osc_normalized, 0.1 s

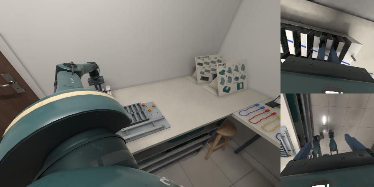R 397 -124 313, 0 0 -100, 0 -100 0, 110. L 186 800 95, 0 0 -100, 97 -26 0, 14. Base. Head 54 36. Camera 81 70 539, 48 65 -59, 81 -59 0

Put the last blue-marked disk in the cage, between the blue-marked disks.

[0.000, 0.000, 0.000, 0.000, 0.000, 0.000, -1.00, 0.000, 0.000, 0.000, 0.000, 0.000, 0.000, 0.56, 0.000, 0.000, 0.000, 0.000, 0.000]
